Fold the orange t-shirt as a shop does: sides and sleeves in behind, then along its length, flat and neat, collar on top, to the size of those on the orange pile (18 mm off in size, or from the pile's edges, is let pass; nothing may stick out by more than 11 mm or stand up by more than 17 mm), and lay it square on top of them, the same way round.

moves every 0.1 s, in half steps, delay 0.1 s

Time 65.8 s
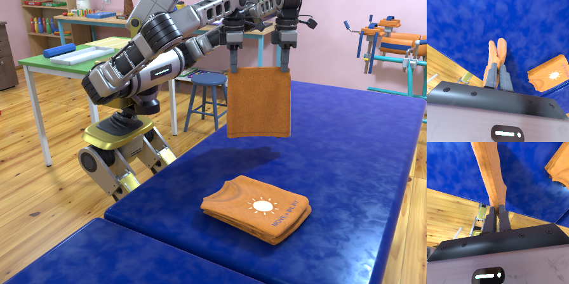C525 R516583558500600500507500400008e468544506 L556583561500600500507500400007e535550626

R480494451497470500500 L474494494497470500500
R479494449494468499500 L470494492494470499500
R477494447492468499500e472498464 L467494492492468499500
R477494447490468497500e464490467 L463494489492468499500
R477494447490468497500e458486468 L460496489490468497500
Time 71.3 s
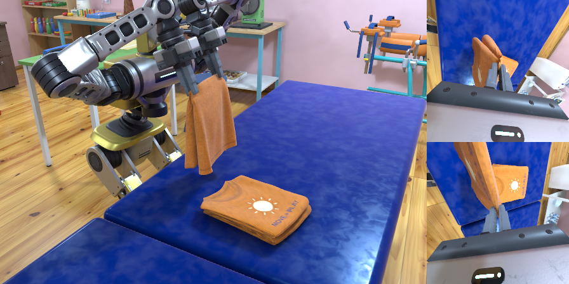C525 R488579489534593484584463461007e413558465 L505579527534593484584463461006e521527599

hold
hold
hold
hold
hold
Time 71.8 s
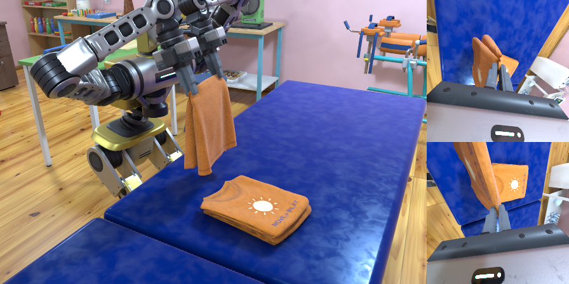C525 R488579489534593484584463461007e413558465 L505579527534593484584463461006e521527599

hold
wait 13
B500500501
B498500506
B495500515
B492500526
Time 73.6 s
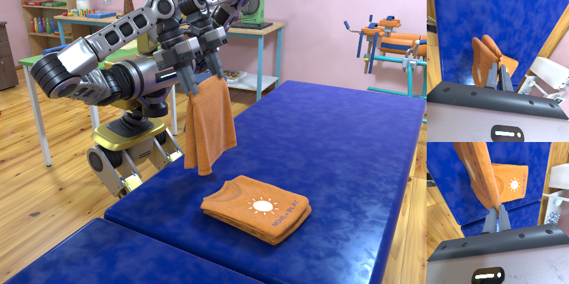C525 R489579490534593485585463462007e415558465 L506579528534593485585463462006e520527601

R501500502 B490500537
L501500502 B487499546
B484499554
B482499562
R501498502 B480499569
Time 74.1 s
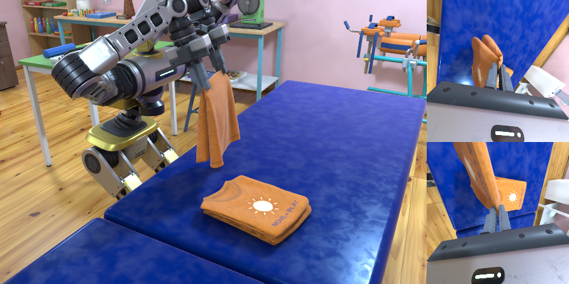C525 R498579503536593490590463476007e431558466 L508579542536593490590463476006e510527619

B479499574
B478498577
B477498580
L500500500 B476498581
L500500503500498500500 B476498581
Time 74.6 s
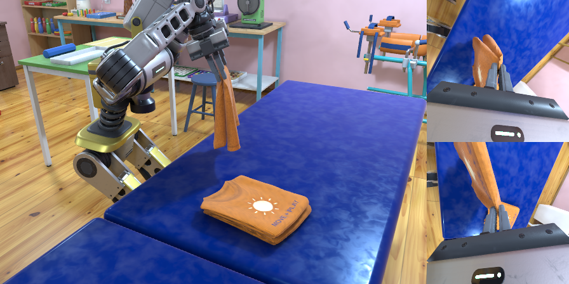C525 R509579528537593501593463502007e455558474 L508579569537593501593463502006e487527643

R500500500500498500506 B477498579
B479499576
B480499572
B481499566
R499500498 L500498497 B483499559
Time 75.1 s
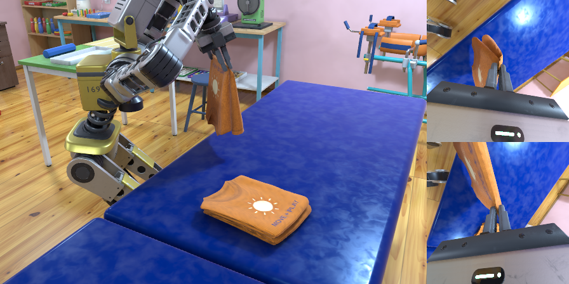C525 R512579555535593511588463529007e475558488 L499579594535593511588463529006e460527659

B485499550
B488499541
B491500532
R500500497 B494500522
B497500511
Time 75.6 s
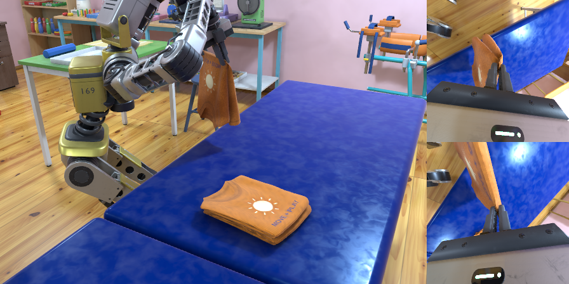C525 R510579570533593517583463543007e483558497 L491579607533593517583463542006e444527664

R500500497500502500500 L500500497 B498500500
B497500489
B494500479
R498498497 L499500498500502500500 B491500469
B488501459
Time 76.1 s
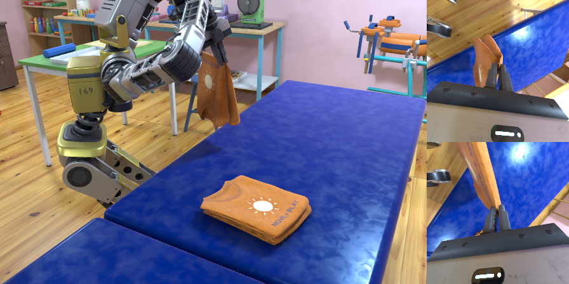C525 R508579566534593515584463539007e476558492 L490579603534593516584463540006e446527661

B485501449
B482501441
B480501434
R499500498 L499500498 B479501429
B478501424
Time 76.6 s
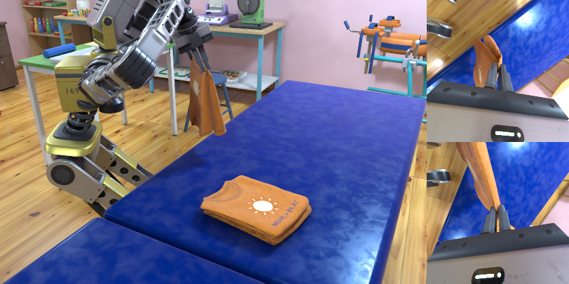C525 R491579544536593508591463521007e442558477 L481579584536593508591463521006e450527649

B477502421
B476502419
B476502419
B477502420
B478502423
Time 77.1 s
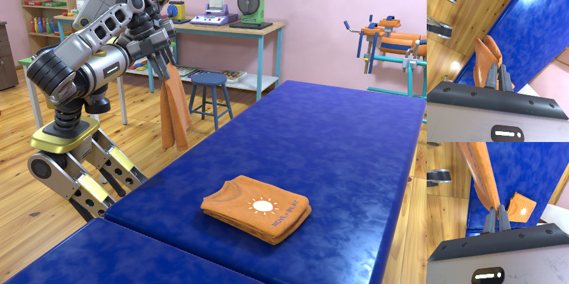C525 R460579519537593497593463494007e394559470 L463579560537593497593463493006e453527632

B479501427
B480501432
B482501439
B484501447
B487501455
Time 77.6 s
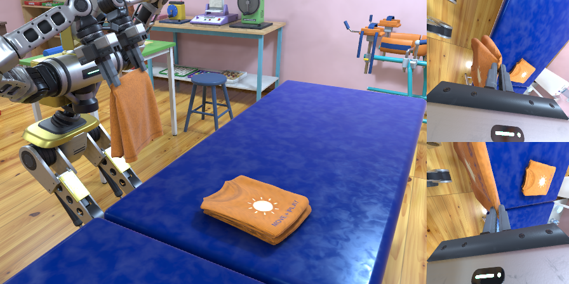C525 R429579507535593488588463470007e355559475 L442579545535593488588463470006e451527618

B490500465
R503500500 L501500502 B493500475
B496500486
R504500502 B499500493
L503498500 B503500490
